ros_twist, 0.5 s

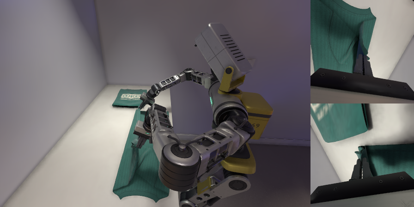R 574 -283 59, 58 10 -81, -80 -14 -59, 4. L 423 196 157, 39 6 -92, 91 14 39, 2. Base. Camera 245 683 685, 18 -85 -50, -97 -22 2

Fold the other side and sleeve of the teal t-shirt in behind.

right_twist: {linear: {x: 0.035, y: 0.007, z: 0.019}, angular: {x: -0.03, y: 0.16, z: 0.00}}
right_gripper: {position: 0.003}
left_twist: {linear: {x: 0.136, y: 0.025, z: 0.052}, angular: {x: -0.01, y: 0.06, z: 0.00}}
left_gripper: {position: 0.001}
cmd_vel: {linear: {x: 0.000, y: 0.000}, angular: {z: 0.000}}
